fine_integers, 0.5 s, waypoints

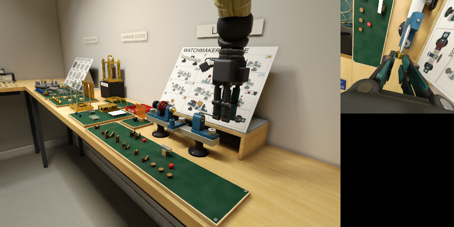R 809 -289 152, -1 0 -100, 100 -9 -1, 19. Base. Camera 312 -523 305, 72 63 -29, 67 -74 3
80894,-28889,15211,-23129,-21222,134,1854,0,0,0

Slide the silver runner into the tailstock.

82229,-29862,12812,-23165,-21259,113,0,2,0,1
